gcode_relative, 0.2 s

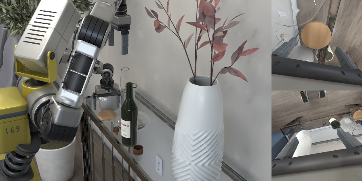R 341 2 1238, 0 0 -100, 0 100 0, 110. L 462 433 788, 2 17 -99, -99 16 1, 110. Camera -185 -1203 1627, 41 82 -39, 90 -44 1

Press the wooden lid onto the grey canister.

T2 G91 G1 X2.2 Y1.4 Z-5.6 A0.1 B-0.3 C0.9 S110.0
